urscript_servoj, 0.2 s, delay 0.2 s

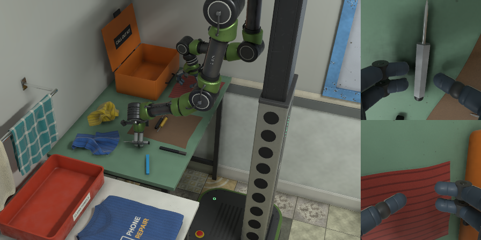R joints 9 -10 94 -4 -108 -10, 381 -269 87, 27 0 -96, 96 1 27, 33, tips 0 -26 129, 12 25 131, -12 25 130. L joints -1 3 65 44 -63 87, 456 149 9, 0 0 -100, 26 -96 0, 29, tips 0 24 129, 12 -22 130, -12 -22 131. Torso joints 829. Base. Camera -278 1647 1401, 27 -75 -60, -94 -34 1
servoj([0.1568, -0.1710, 1.6372, -0.0694, -1.8793, -0.1696]) # right
rq_move(187) # right
set_thumb([0.000, -0.026, 0.129]) # right
set_index([0.012, 0.025, 0.131]) # right
set_middle([-0.012, 0.025, 0.130]) # right
servoj([-0.0101, 0.0457, 1.1339, 0.7643, -1.0998, 1.5165]) # left
rq_move(197) # left
set_thumb([0.000, 0.024, 0.129]) # left
set_index([0.012, -0.022, 0.130]) # left
set_middle([-0.012, -0.022, 0.131]) # left
set_torso([0.829])
set_base([0.000, 0.000, 0.0000])

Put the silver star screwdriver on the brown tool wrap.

servoj([-0.0093, 0.0621, 1.0797, 0.7786, -1.0720, 1.4847]) # left
rq_move(198) # left
set_thumb([0.000, 0.023, 0.129]) # left
